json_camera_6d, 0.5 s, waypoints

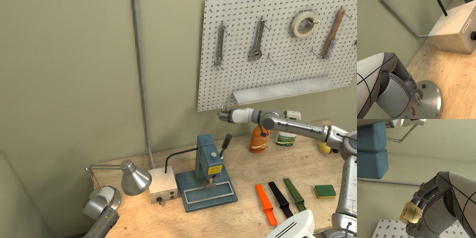R 221 -25 1587, -46 -24 85, -89 10 -45, 34, tips 14 24 134, 26 74 135, 7 75 135, -12 46 60. L -319 393 1575, -11 57 81, -22 78 -58, 0, tips 22 -48 87, 19 -50 134, 7 -47 80, -11 -43 71. Camera 1560, 1 -68 -73
{"right": {"position": [0.221, -0.025, 1.587], "rotation": [-0.026, 0.965, 0.260, -0.887, 0.097, -0.451], "gripper": 0.034, "thumb": [0.014, 0.024, 0.134], "index": [0.026, 0.074, 0.135], "middle": [0.007, 0.075, 0.135], "ring": [-0.012, 0.046, 0.060]}, "left": {"position": [-0.319, 0.393, 1.575], "rotation": [0.968, 0.246, -0.044, -0.225, 0.783, -0.580], "gripper": 0.000, "thumb": [0.022, -0.048, 0.087], "index": [0.019, -0.050, 0.134], "middle": [0.007, -0.047, 0.080], "ring": [-0.011, -0.043, 0.071]}}

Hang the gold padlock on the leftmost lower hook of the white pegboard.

{"right": {"position": [0.192, -0.195, 1.465], "rotation": [0.030, 0.984, 0.176, -0.983, 0.061, -0.172], "gripper": 0.019, "thumb": [0.016, 0.047, 0.128], "index": [0.025, 0.064, 0.133], "middle": [0.006, 0.064, 0.131], "ring": [-0.012, 0.046, 0.060]}, "left": {"position": [-0.319, 0.393, 1.575], "rotation": [0.968, 0.245, -0.044, -0.225, 0.783, -0.579], "gripper": 0.000, "thumb": [0.023, -0.048, 0.087], "index": [0.018, -0.052, 0.135], "middle": [0.007, -0.047, 0.080], "ring": [-0.011, -0.043, 0.071]}}
